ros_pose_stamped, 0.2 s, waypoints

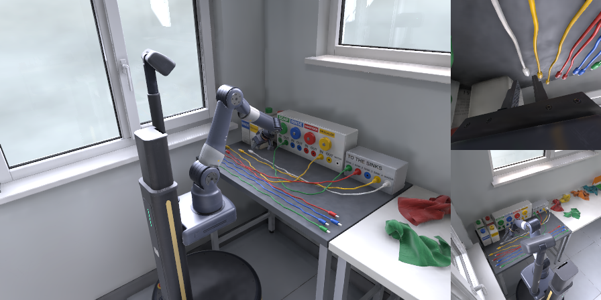R 495 149 58, 2 68 -74, -100 2 -1, 28. Base. Camera -574 -1113 812, 51 75 -42, 81 -59 -6
pose: {position: {x: 0.4948, y: 0.1490, z: 0.0576}, orientation: {x: -0.653, y: 0.664, z: 0.253, w: 0.261}}
gripper: {position: 0.0284}
base: {forward: 0.0000, left: 0.0000, turn_left: 0.000}

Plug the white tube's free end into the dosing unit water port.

pose: {position: {x: 0.4932, y: 0.1722, z: 0.0390}, orientation: {x: -0.651, y: 0.669, z: 0.249, w: 0.257}}
base: {forward: -0.0001, left: 0.0000, turn_left: 0.000}
